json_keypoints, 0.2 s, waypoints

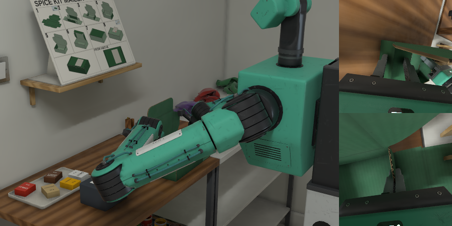R 538 -197 838, 42 0 -91, 0 -100 0, 2. L 539 10 891, 28 -54 -79, 0 -83 56, 38. Base. Camera -468 1474 1652, 51 -80 -31, -84 -54 1
{"right": {"points": [488.0, -196.3, 947.1, 537.9, -185.5, 837.9, 537.9, -207.7, 838.0]}, "left": {"points": [505.4, 75.2, 986.3, 538.7, -13.5, 907.3, 538.8, 34.0, 874.8]}, "base": [0.0, 0.0, 0.000]}

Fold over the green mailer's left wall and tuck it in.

{"right": {"points": [488.2, -195.6, 938.0, 537.7, -186.5, 828.6, 537.9, -206.5, 828.9]}, "left": {"points": [496.0, 52.0, 987.8, 537.8, -19.1, 896.0, 538.1, 33.5, 873.3]}}
